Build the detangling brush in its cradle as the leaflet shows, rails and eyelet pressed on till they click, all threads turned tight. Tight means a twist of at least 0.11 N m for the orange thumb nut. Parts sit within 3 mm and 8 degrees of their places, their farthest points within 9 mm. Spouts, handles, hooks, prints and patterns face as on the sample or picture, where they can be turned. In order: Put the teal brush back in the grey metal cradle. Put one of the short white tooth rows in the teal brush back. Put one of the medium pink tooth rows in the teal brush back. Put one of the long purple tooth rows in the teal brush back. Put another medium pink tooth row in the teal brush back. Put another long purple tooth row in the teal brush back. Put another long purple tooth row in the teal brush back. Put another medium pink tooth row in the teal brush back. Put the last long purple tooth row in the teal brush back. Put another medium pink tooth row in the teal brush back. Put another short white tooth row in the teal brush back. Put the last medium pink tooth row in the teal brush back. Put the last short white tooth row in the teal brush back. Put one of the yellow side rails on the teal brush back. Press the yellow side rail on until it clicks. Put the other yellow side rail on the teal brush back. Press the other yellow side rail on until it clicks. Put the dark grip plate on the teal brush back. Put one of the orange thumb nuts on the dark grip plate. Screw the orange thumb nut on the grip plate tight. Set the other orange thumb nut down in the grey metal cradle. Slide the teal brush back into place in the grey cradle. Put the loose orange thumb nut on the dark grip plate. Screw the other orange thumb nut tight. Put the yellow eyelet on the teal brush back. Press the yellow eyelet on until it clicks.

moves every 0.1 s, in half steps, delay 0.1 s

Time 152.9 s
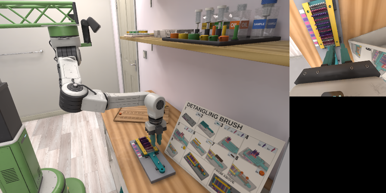C523 R511637424500600499592500539022e433559394

R481500554
R488502535
R495504518
R498512507e505502503
R500524500e503506503
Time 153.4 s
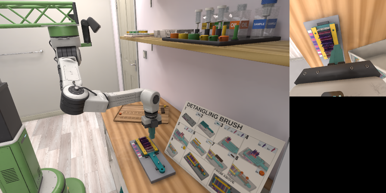C523 R508637434500600500592500539000e433561395

R499530498
R500530500
R499526502
R500522500
R500522500
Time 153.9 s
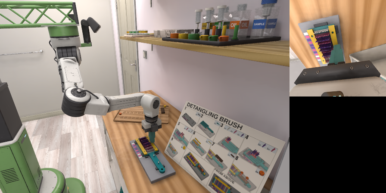C523 R508645434500600500592500539000e433564397

R500524500
R500530500
R500532500
R500534500
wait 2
R499520498
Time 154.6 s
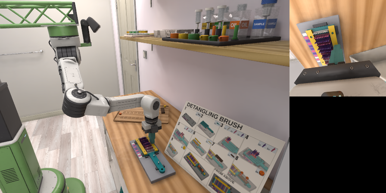C523 R508645434500600500592500539000e434565397

R500502500e499496498
R502476506499502498500e500484494
R505452515e507476494
R512448540500504500500e522482504
R518466568500508500540e541496519
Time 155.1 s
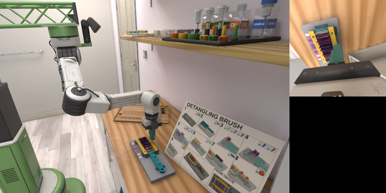C523 R509638438500600500593500538000e436561396

R528486592500510500540e556510533
R533496603500512500540e566518545
R536500606500512500540e571520554
R536500606500512500540e570518558
R536500606500512500540e570516565
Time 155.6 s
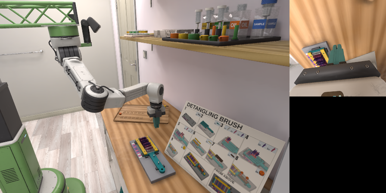C523 R517636464500600500596500528011e453565409

R538500606500512500533e566512568
R538500606501512498500e563510571
R536500606501512498500e560510576
R534498607500512500500e558508581
R532498607500510500500e555504586
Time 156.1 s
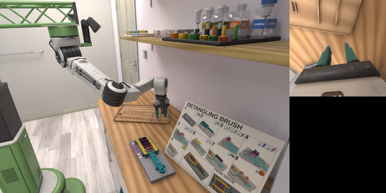C523 R527636492500600500599500517044e470568428

R528500608500510500500e549502588
R525500610501512498500e544502589
R521500611501512498500e538500591
R516498610500512500500e532498593
R508502604500510500500e527500590
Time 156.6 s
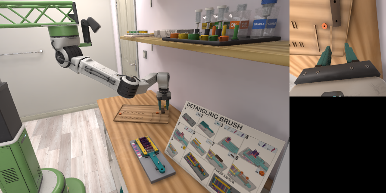C523 R533636520500600500600500507044e481568453

R503506595500510500500e516502581
R500518577501508498500e511506570
R497532559501506498500
R496542535500504500500
R499544519500502500500
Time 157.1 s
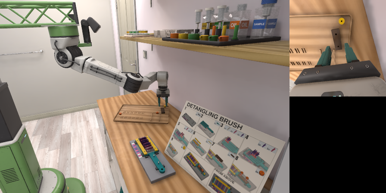C523 R533642539500600500600500500044e483570470

R500536506
R501524502
R500510500
hold
hold
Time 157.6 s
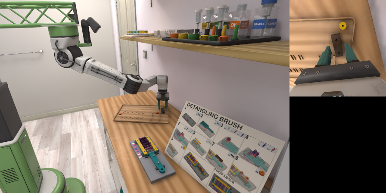C523 R533648540500600500600500500044e482573473

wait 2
R499508498
R499516498
R500522500
R500518500
R500512500
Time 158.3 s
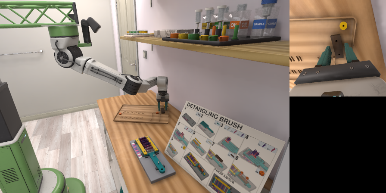C523 R533652540500600500600500500044e481574474

Re502496499
hold
R499498498500500500460
R499498498500500500460
R500498500500500500460
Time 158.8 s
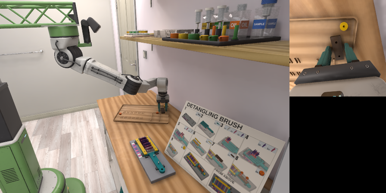C523 R533653540500600500600500500044e481574474

R500500500500500500460
R500500500500500500466
hold
R500498500
R500486500
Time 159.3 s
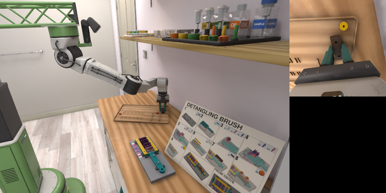C523 R533652540500600500600500500027e481574474

R501468498
R504448486
R510436470500498500500e511470461
R518438440500496500500e507468441
R520448415500492500500e501474427
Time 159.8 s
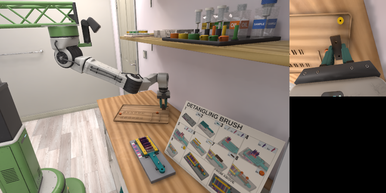C523 R535640533501600500600499501027e483569465

R517470397501492502500e490486417
R511488390501492502500e482496418
R502500389500490500500e475500416
R494500389500490500500e468500416
R485500388498490501500e462500415
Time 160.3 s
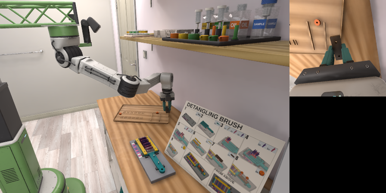C523 R537636508501600500600499509027e480567448

R479500389498492501500e458498415
R474500391500492500500e452498416
R470498392501490502500e446498418
R463498392501490502500e443494421
R461500393498492501500
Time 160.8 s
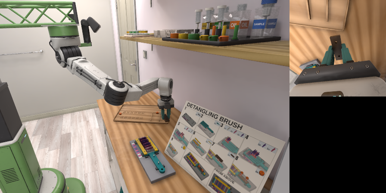C523 R530636477500600500598500518027e465567421

R460500395498492501500
R458500396500490500500
R458500396500490500500e434486439
R460498395500490500500e435480442
R462500394499492502500e435482451
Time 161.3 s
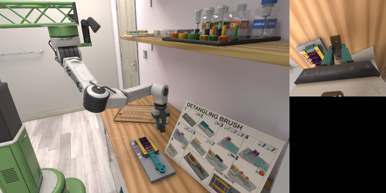C523 R520636449501600500596499526027e447564404

R465500391501492502500e437484456
R468500393500490500500e440482462
R474500391500490500500e444482467
R480498391498492501500e455482474
R485498394498492501500e465482479
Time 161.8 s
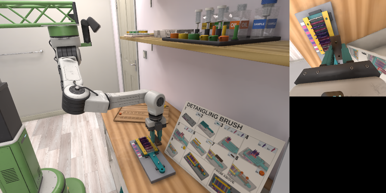C523 R512636421500600500594500534027e432560394

R493500408500492500500e477486486
R500502423500494500500e487490491
R501512448e499498498
R502520466500498500500
R502524485
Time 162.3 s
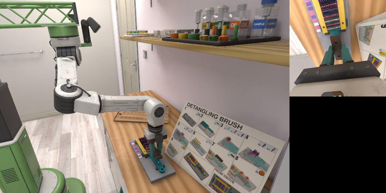C523 R512639403500600500592500538027e429558392

R501520496
hold
R500502500
hold
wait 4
R500504500
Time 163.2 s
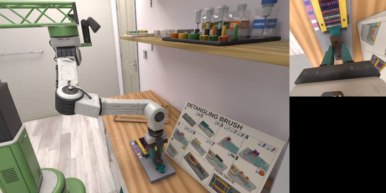C523 R512641402500600500592500539027e429560393

R500510500
R500518500
R500522500
R498522501
R498516501
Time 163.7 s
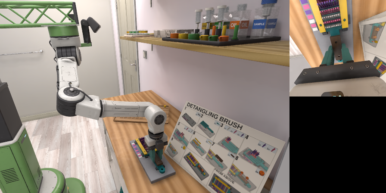C523 R512646402500600500592500539027e429562394

R500508500
hold
hold
hold
R500500500500500500510
R500500500500500500509
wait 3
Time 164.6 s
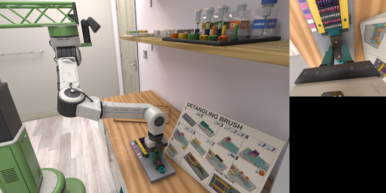C523 R512646402500600500592500539030e430563394

hold
R500492500
R500478500
R500462508498498501500e497476490
R500450521500492500500e498468488
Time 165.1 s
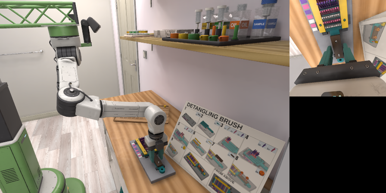C523 R512642402500600500592500539036e429561393

R503454543500484500500
R506472567500474500500
R508490589500468500494
R509498600500464500500e533500513
R508500602500462500500e538498516
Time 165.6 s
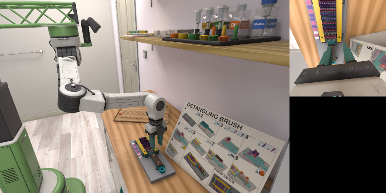C523 R513636421500600500580500559033e434558394

R508500602500462500500e541500519
R508500602500462500500e544502522
R508500602500462500500e547500525
R508500602500462500500
R508498602500462500500
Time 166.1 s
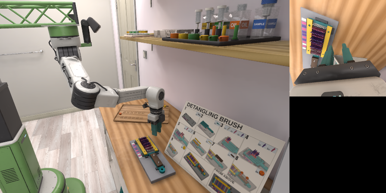C523 R515636448501600499555500583030e446558400

R510500602502462501500
R510498602502464499500e556500542
R508500602500464500500
R508500602500462500500
R510500602500462500500
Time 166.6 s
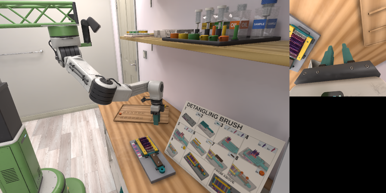C523 R517636474500600500524500597030e461559412

R508498602500462500500e558498560
R508498602500462500500e557494564
R508500602502462499500e551496566
R508500602502462499500e548498571
R508500602500464500500e546500576
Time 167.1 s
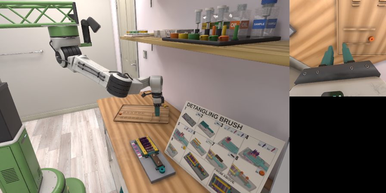C523 R519636498500600500493500600030e472558426

R509498600500464500500e546496582
R509498600500464500500
R508506589500466500500
R505518578500470500500
R505530557502478499500
